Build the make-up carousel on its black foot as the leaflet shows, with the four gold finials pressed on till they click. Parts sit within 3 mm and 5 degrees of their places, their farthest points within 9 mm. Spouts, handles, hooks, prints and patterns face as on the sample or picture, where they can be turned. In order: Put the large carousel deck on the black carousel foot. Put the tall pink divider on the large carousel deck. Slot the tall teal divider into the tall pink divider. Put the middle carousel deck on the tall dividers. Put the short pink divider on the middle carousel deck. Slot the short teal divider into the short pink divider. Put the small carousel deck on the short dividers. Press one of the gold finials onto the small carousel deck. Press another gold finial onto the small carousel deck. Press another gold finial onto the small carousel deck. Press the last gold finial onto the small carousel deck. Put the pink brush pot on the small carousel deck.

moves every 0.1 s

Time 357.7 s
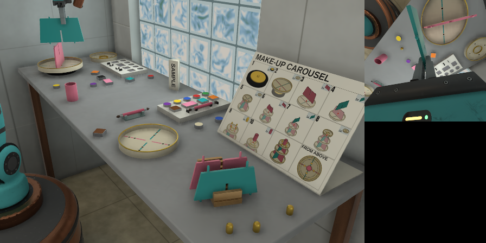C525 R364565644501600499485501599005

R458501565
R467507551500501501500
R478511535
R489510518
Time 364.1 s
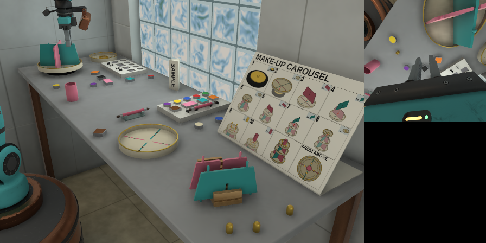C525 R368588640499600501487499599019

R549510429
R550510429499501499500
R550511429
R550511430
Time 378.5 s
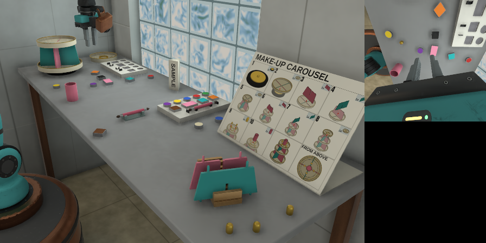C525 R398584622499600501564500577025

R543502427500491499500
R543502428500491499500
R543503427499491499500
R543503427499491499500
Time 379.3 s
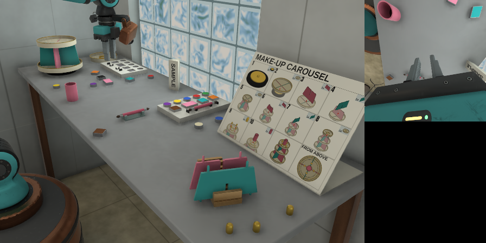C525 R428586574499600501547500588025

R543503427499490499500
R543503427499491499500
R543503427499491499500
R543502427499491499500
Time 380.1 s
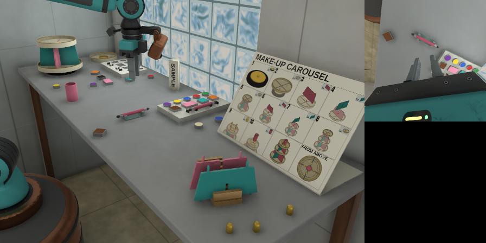C525 R459589523499600501525499597025

R543502427499490499500
R543503427499490499500
R543503427499491499500
R543502427499491499500
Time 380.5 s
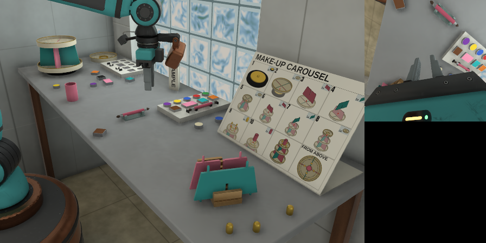C525 R472590502499600501515499599025

R544502427499491499500
R543502427499491500500
R543503426499490500500
R543503426499490500500
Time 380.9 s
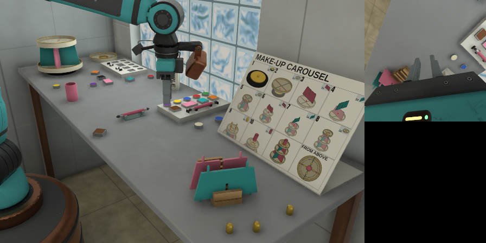C525 R489591475499600501503499600025

R543503427499490499500
R543502427499491499500
R543503427499491499500
R543503427499491500500
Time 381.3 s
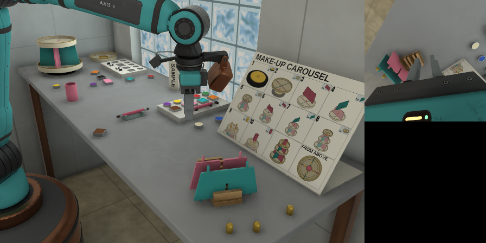C525 R504592451500600501492499600025

R543503428499491500500
R541504430499491500500
R537506436500492499500
R528510450500493499500
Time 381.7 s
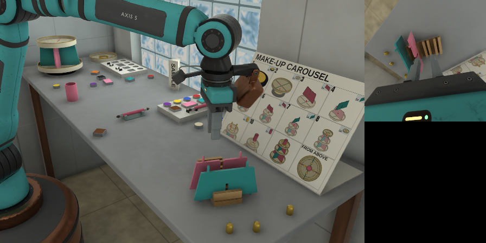C525 R518594428500600501482499598025

R519512466
R509509483499498500500
R503504493
hold
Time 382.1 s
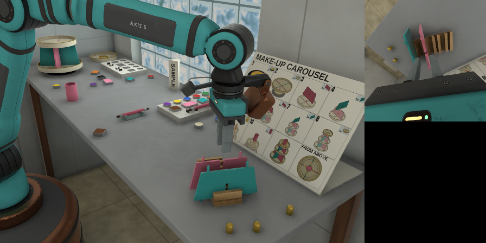C525 R522597422500600500479500598025

hold
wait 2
R498499501
hold
R498499501
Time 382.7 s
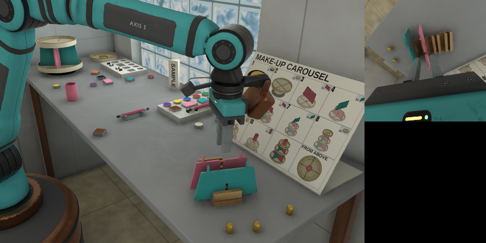C525 R522597422500600500480500598025

hold
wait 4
R498508500
R497517500
R497526500500499499500
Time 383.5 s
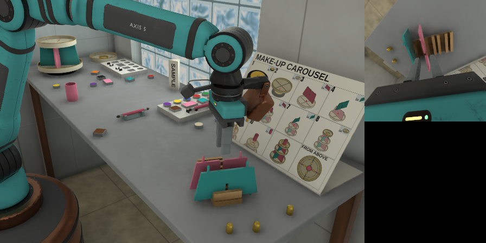C525 R521600422500600500480500598025

R498529500
R499528500
R499525500
R499516500
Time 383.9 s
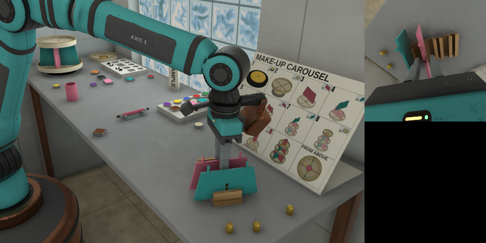C525 R521610422500600500479500598025

hold
hold
hold
R499499500500500500475
hold
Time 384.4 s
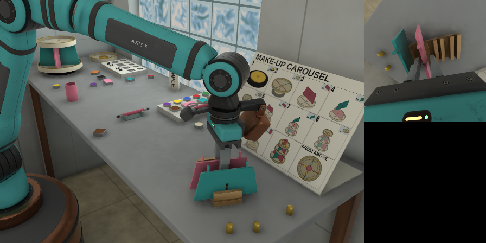C525 R521612422500600500479500598025

hold
hold
hold
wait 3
R499488500
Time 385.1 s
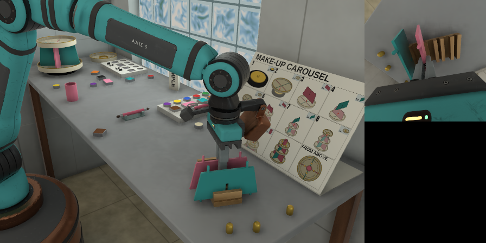C525 R521612422500600500479500598005

R498477501
R494468506
R488467514500498500500
R476473530500495500500
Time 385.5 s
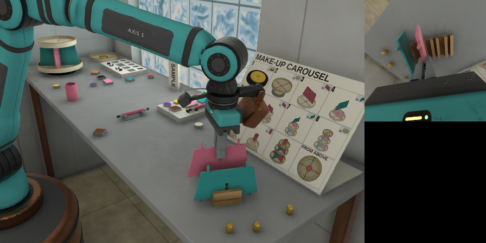C525 R519603425500600500478500597005

R464480545500492500500
R455487558500491500500
R451490565500490500500
R450491567501489500500
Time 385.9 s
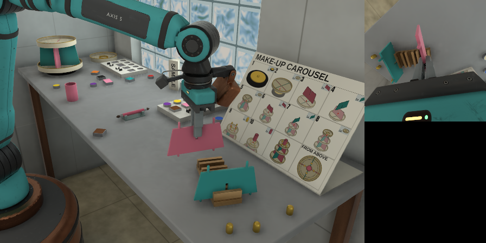C525 R505599444500600499467501595005

R449491568501488500500
R449490568501488500500
R449490568501488500500
R450489568501488500500
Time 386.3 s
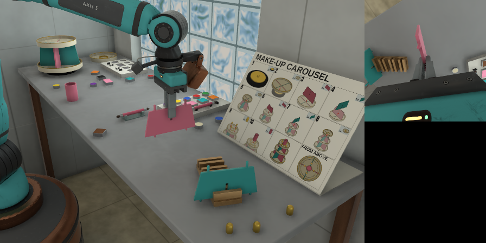C525 R488596467501600500454501589005

R451488568501488500500
R451487568501488501500
R450487568500488501500
R450487568501488501500
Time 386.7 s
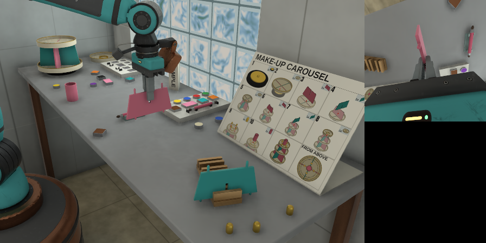C525 R471592490500600499442501581005

R451487568501488500500
R451487568501488500500
R451487569501488500500
R451486569501488500500
